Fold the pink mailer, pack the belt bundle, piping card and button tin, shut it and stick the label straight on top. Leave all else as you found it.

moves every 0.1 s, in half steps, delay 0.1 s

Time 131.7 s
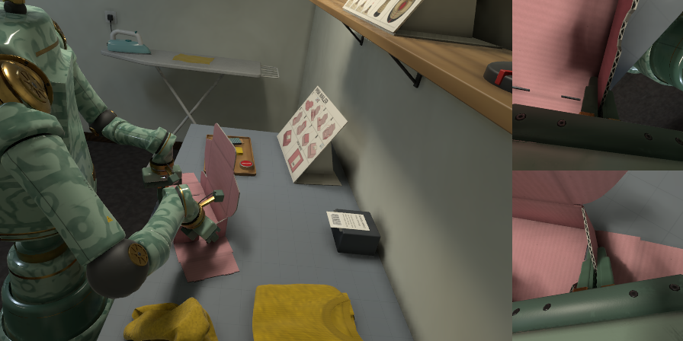C529 R493663445541580543571502429002e462602352 L450665481501600499407501462002e391619525

R496520498
R496520498500500500500
hold
hold
L503500501500500500500
hold
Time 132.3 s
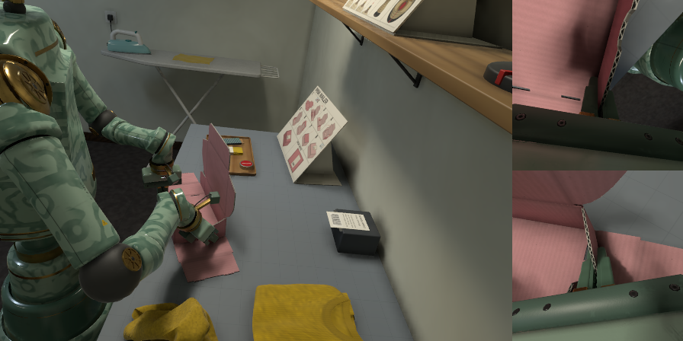C529 R493664445544578545571501429002e459603351 L450665481502600500408501462002e391619525

hold
hold
L502502499500500500523
L500508500501498502500
L497514502
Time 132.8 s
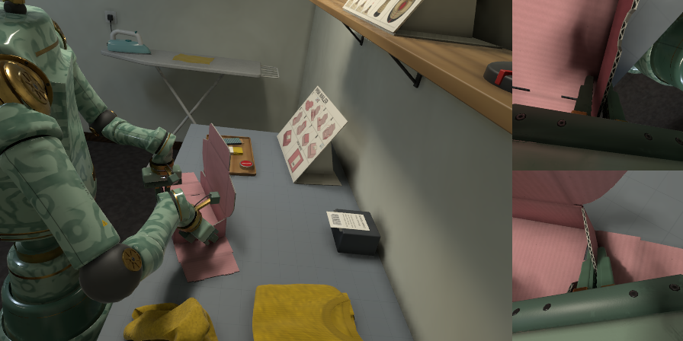C529 R493664445544578545571501429002e459603351 L450665481502600500407501462025e391619525

L497512502
L495510503
L494494506493500500500
L492470513483500496500
L493444519475500490500
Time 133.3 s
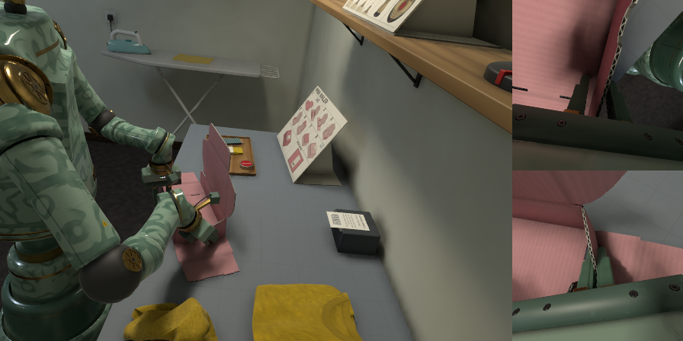C529 R493664445544578545571501429002e459603351 L449664482503600497408501462025e390619525

L493430519468500487500
L494426520466498488500
L495430522467494490500e459480543
L501450528472478497500e463486531
L507476533477458508500e471490521
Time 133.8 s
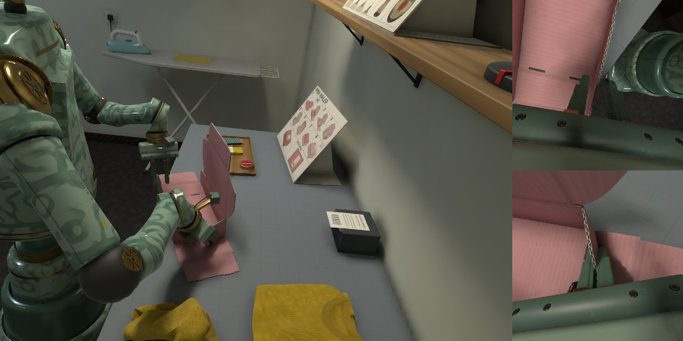C529 R493664445543578545571501429002e459603351 L447647487513595470409500458025e381614538

L512492537481448515500e479492516
L513496539482444516500e481492515
L512496540482444516500e482494512
L514496541482442516500
L514498541482444516500
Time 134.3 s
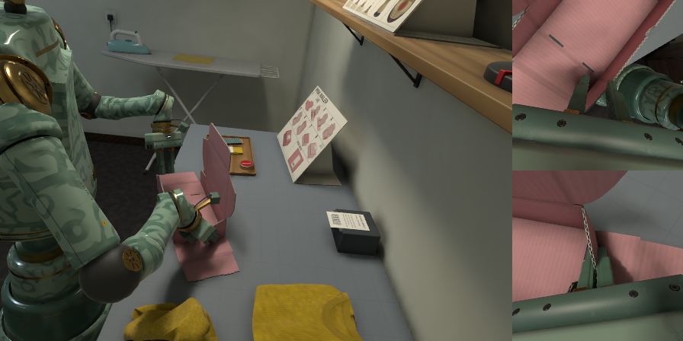C529 R493664445543578545571501429002e459603351 L450644497518590461440479423025e375612543

L516500540482444516500
L516504540481444519500
L518508539481446519500e492500498
L522514538479446519500
L524516537479446519500
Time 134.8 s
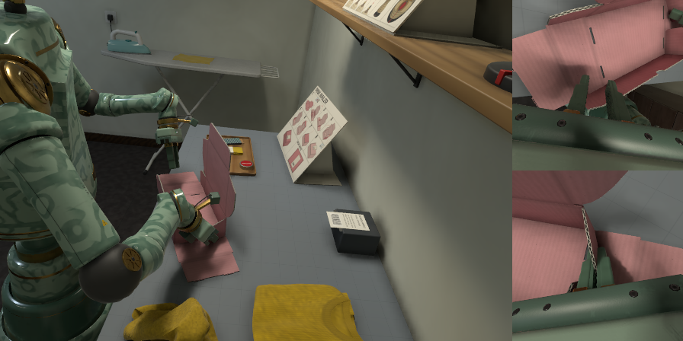C529 R493664445543578545571501429002e459603351 L455645508524587456489458410025e371610545

L525518539477448520500
L528518539477448520500
L528518539479448519500
L525518539479448519500e503508491
L522516534480452518500
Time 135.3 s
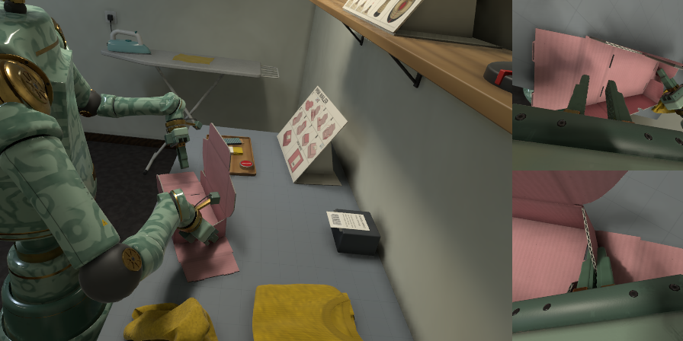C529 R493664445543578545571501429002e459603351 L461650518531582452539443428025e372611545

L517514527483462514500
L512508518491478508500
hold
L500500500500498500500
hold
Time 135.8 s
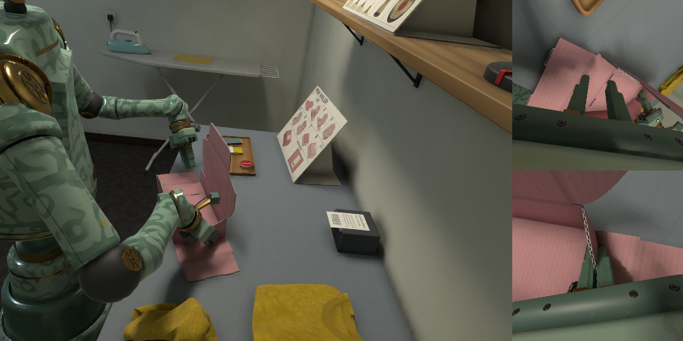C529 R493664445543578545571501429002e459603351 L465652523535580451559440445025e373612543

L503500501500500500474
L519504507495492503500
L539506513488482510500
L555508515483476514500
L561510517480474513500
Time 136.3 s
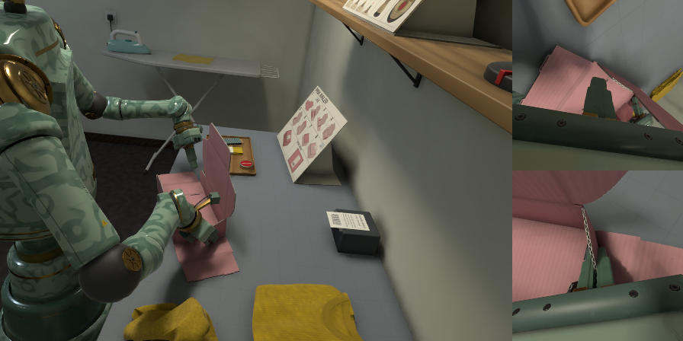C529 R493664445544578545571501429002e459603351 L470653524536578449566440454000e376612543

L562510519480472513500
L564508521480470513500
L559510507484474513500
L548512490488482508500
L538512473495490503500
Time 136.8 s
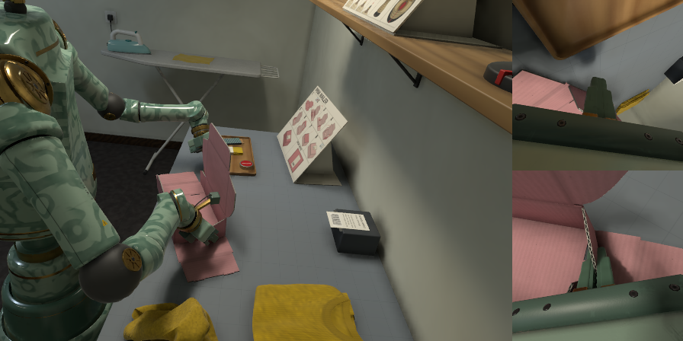C529 R493664445544578545571501429002e459603351 L485656527539573444580443482000e393610540

L527512464
L503508465502498499500
L475506473501498497500e462524489
L447506484505498492500
L434506490510500486500
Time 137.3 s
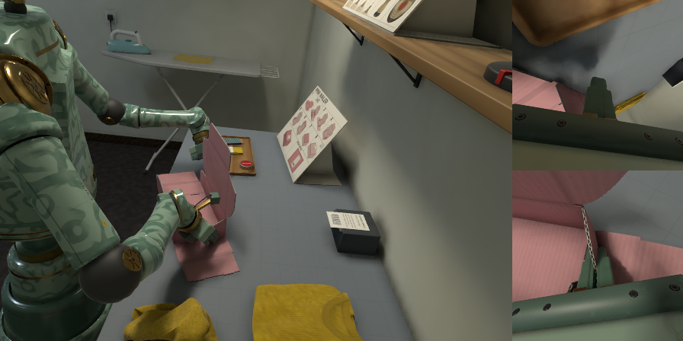C529 R493664445543578545571501429002e459603351 L486658519542573445581443485000e394612535

L437504488520504482500
L454504484527510483500
L468506480530514483500
L475508480531516485500
L478508481533516488500
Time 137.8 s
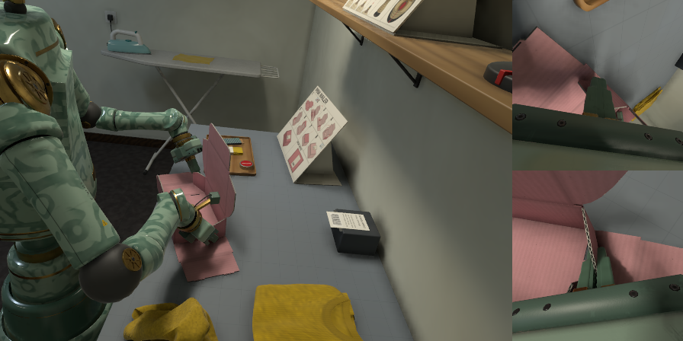C529 R493664445544578545571501429002e459603351 L473659516550576458570436467000e374617535

L482506480534516490500
L485506477533516493500
L489504476532516494500
L491506475531520497500
L494506476532522501500
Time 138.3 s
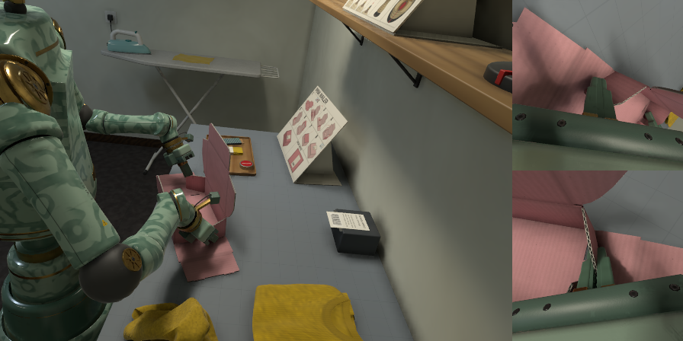C529 R493664445544578545571501429002e459603351 L468661510551582475558445439000e368619532

L495504474533522503500
L497506473531522504500
L499506472529522505500
L503504472530522506500
L513504461529518508500
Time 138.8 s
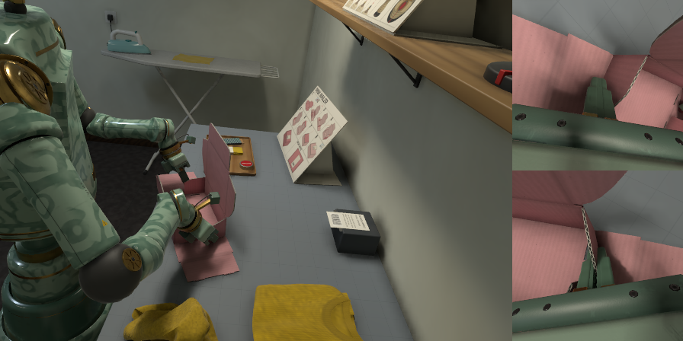C529 R493664445544578545571501429002e459603351 L467662504545588490544468416000e372621529

L525504450523514506500
L541504449513508506500
L554502458505502504500
L552500473
L540498488
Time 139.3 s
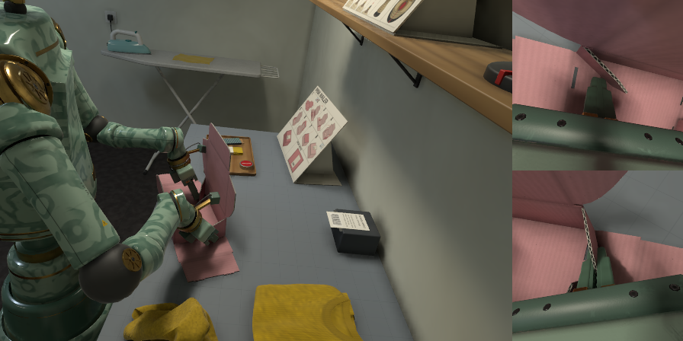C529 R493664445543578545571501429002e459603351 L477663492540591499538483409000e386623519

L525498498
hold
L503500501
hold
L500500500
L483498496497502509500
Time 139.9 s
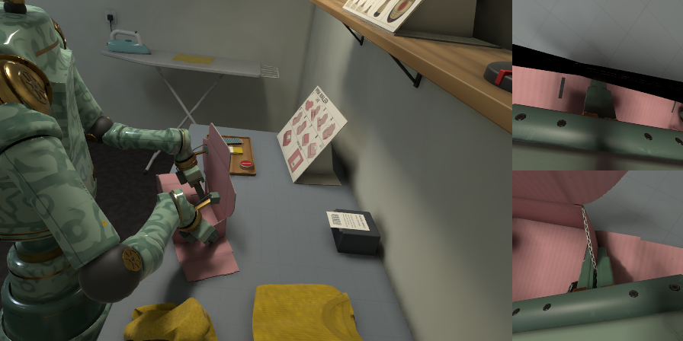C529 R493664445543578545571501429002e459603351 L481663491541591499538482409000e391622517

L461496495491504520500
L435488495488506529500
L413478499487506532500
L407462508488506529500
L410448520490504525500
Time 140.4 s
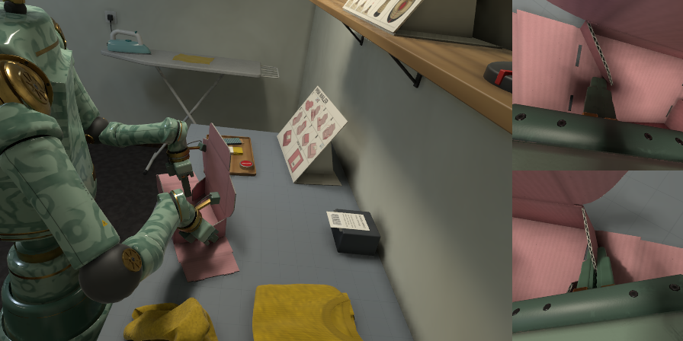C529 R493664445543578545571502429002e459603351 L466659490522597490537482409000e388623517

L415442527493504522500
L417442523495504518500e475478568
L414460503496502512500e466472579
L407484482e448482553
L417522471e431504504
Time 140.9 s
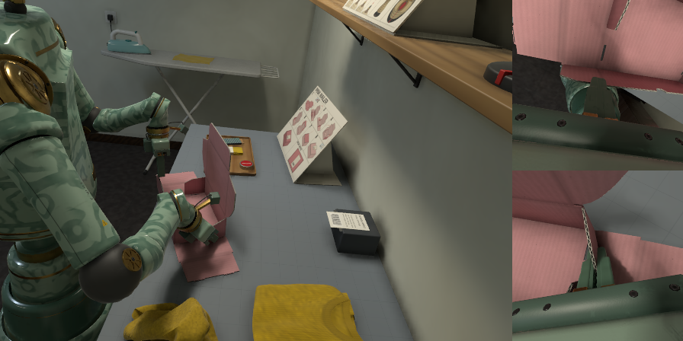C529 R493664445543578545571501429002e459603351 L443646494509598485537482409000e379620530

L440556477e425516470
L469572501499504503500e439514468
L495568525500506500500
L522544548500508500500
L544518560502512499500
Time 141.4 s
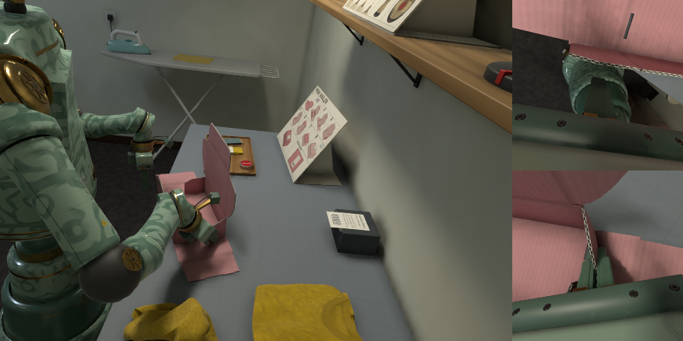C529 R493664445543578545571501429002e459603351 L433660494507598484535482408000e363622527

L564504551501514497500
L578502528501514497500
L582502497501514497500
L576506470501514497500e573508465
L560508445502514496500
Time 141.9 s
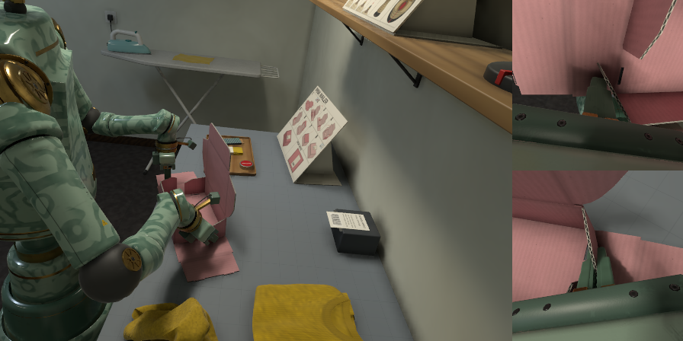C529 R493664445543578545571501429002e459603351 L451662501506598483523482404000e377620529

L540506429502514496500
L514502426501512497500
L493500433501508497500
L482500450
L479500464
